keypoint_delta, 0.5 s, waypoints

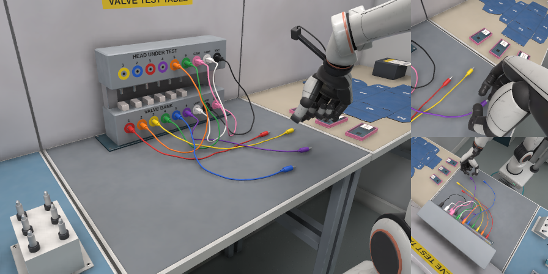R 260 370 820, -41 91 0, 57 26 78, 9, tips 25 45 154, 25 89 157, 9 62 105, -14 57 93, -30 55 84. Base. Camera 1312, 1 45 89, 100 -1 0

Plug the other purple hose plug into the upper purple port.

R482504463515502577526498548t500500500i500500500m500500500r500500499l500500500 B500500500
